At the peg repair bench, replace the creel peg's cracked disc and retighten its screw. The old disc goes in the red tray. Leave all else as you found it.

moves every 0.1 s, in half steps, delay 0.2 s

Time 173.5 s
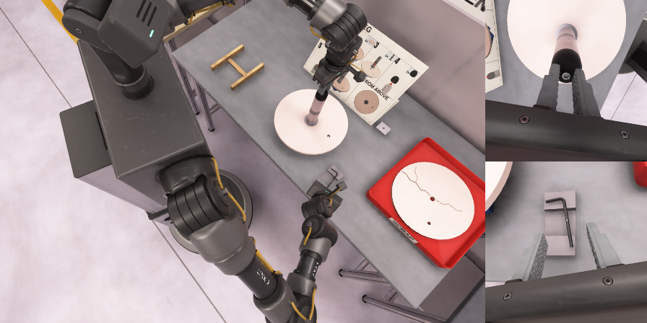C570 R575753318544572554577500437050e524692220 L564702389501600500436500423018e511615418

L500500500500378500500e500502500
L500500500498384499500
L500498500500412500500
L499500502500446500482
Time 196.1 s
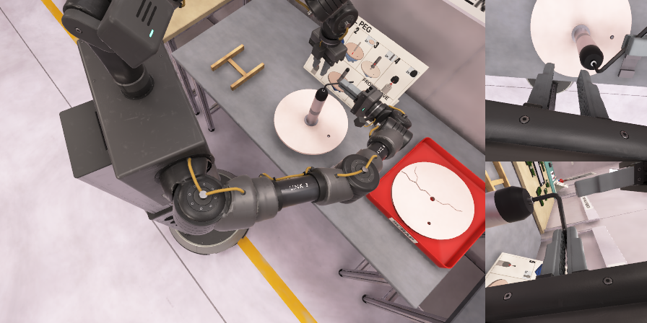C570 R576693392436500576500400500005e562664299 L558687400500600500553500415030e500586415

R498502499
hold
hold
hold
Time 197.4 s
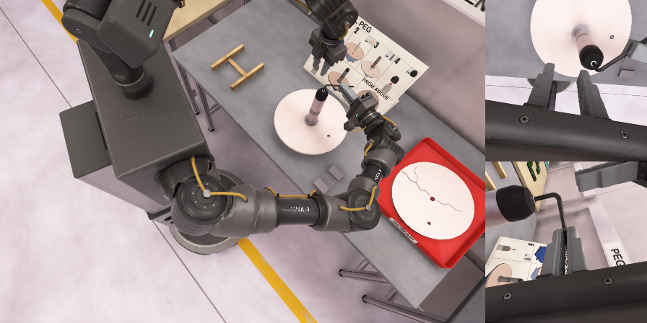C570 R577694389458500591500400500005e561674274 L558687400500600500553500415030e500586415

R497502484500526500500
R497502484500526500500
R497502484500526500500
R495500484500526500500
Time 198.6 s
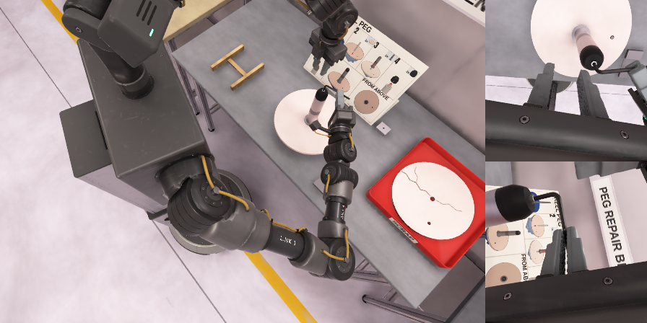C570 R574694382517501599501400501005e548689251 L558687400500600500553500415030e500586415

R488500486500528500500
R488500486502528501500
R487500487502526501500
R489500488500520500500
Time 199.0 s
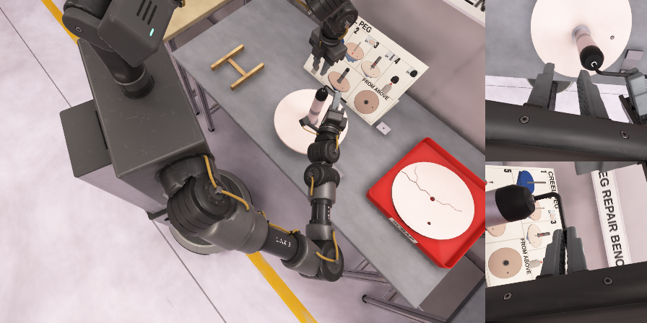C570 R572694380537501593500400501005e542697252 L558687400500600500553500415030e500586415

R490500491500514500500
R494500492500508500500
hold
hold
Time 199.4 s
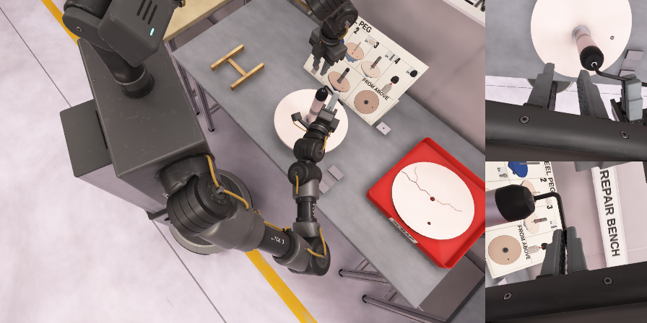C570 R571694379549501587501400501005e537702255 L558687400500600500553500415030e500586415

R494500494500506500500
R492500491500512500500
R489500490500520500500
R487500489500524500500
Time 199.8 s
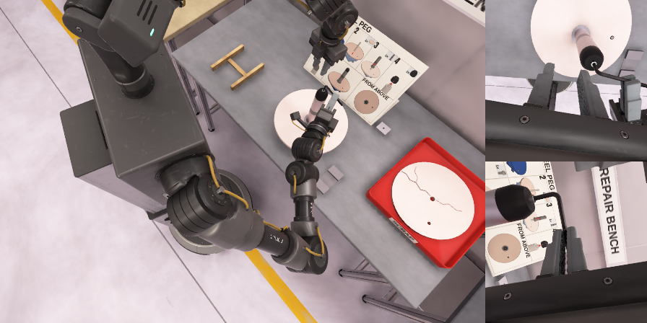C570 R571694379552501585501400501005e535705256 L558687400500600500553500415030e500586415

R484500491502526501500e449552548
R484500491502526501500e445548554
R486500491500522500500
R488500492500516500500
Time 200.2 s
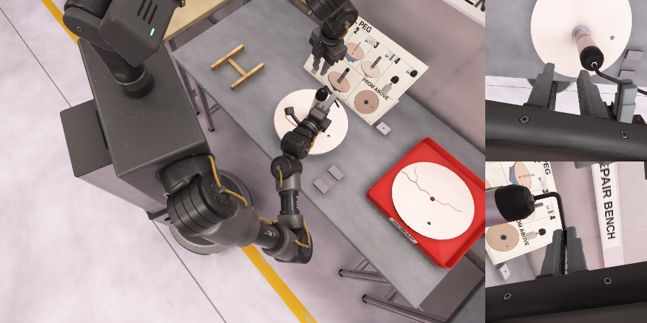C570 R569694378566500575500400500005e525715266 L558688400500600500553500415030e500586415

hold
hold
hold
R491500495500506500500
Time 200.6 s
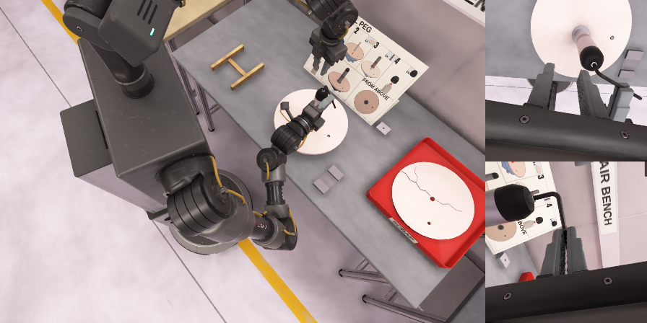C570 R568694377573500569500400500005e520718270 L558687400500600500553500415030e500586415

R487500494500514500500
R483500493500522500500
R481500494499526502500
R483500494499522502500
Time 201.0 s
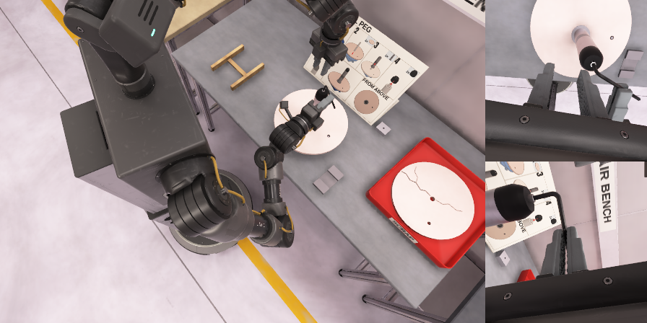C570 R567694377577500564500400500005e514722277 L558688400500600500553500415030e500586415

R485500495502516501500
R487500496502508501500
hold
R491500495
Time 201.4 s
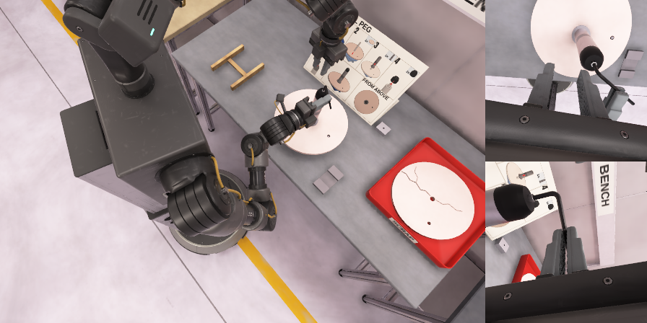C570 R565694377585500552501400500005e505725287 L558687400500600500553500415030e500586415

hold
hold
R497500497500498500500
R503500497500494500500
R505500497500490500500
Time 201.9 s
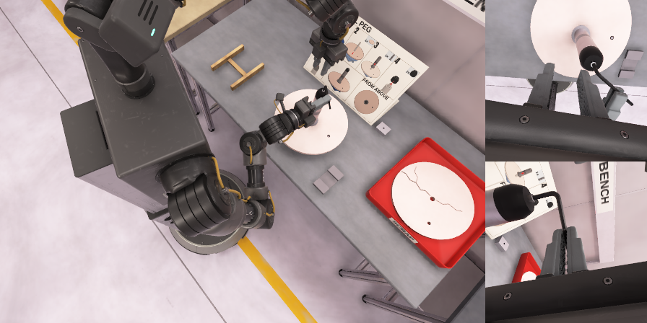C570 R565694377585501552501400500005e505725287 L558688400500600500553500415030e500586415

R507498498500490500500
R505496497500494500500
R503490497
R501482496
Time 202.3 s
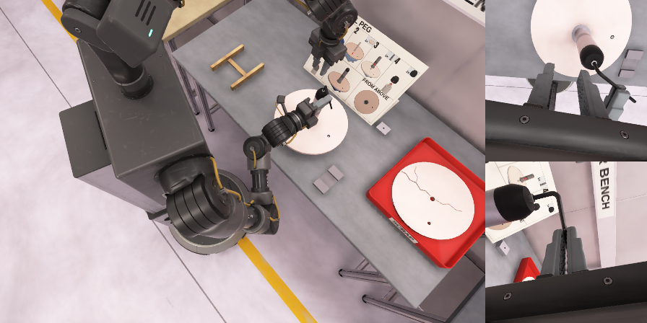C570 R566694377582501558501400500005e510723282 L558687400500600500553500415030e500586415

R496476492500502500500
R475484475501500503500
R458500455506500506500
R477534442521502519500e481508437
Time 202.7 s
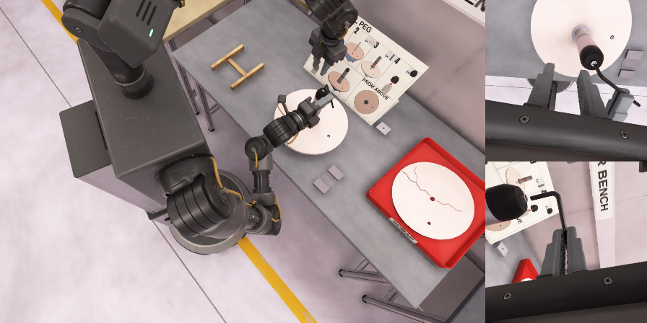C570 R566691376582501558501400500005e508724282 L558687400500600500553500415030e500586415

R513566439533502534500 L496498499500500500540
R539588439539502542500 L491498501500500500540
R547596440540502545500 L482498505500500500540
R546594443538502546500 L460494508500500500538
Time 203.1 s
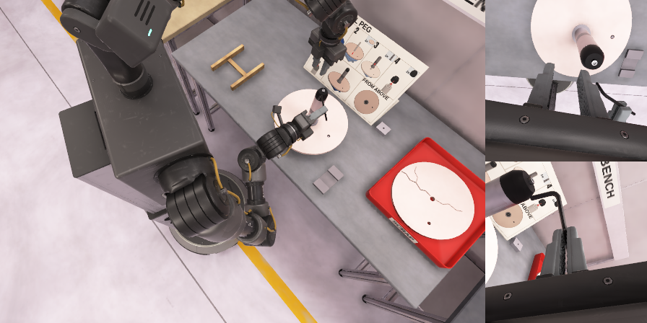C570 R563700364581506558519403483005e508723265 L557687400500600500553500415035e500586416

R541590444535502547500 L439488514
R534586446531506548500 L425486516
R529582449524508550500e527464437 L424486515e460472544
R527578450516510554500 L425488516e460480552
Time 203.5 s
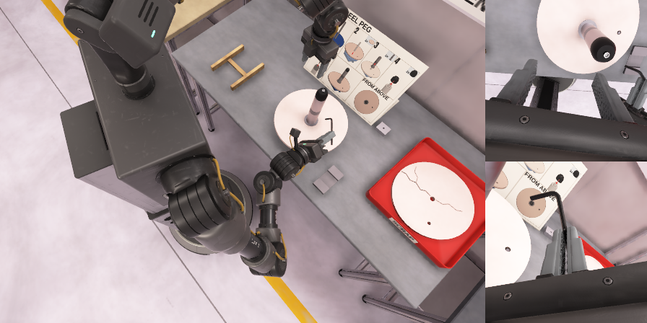C570 R573719352579516559547422458005e513716247 L548686402501600500553500415080e494580422

R524572453507512555500 L427488516e462488559
R516568457500512557500 L432488516e462492557
R509564459494512557500 L434490514e464490545
R505560459490512556500 L450492511e473492531
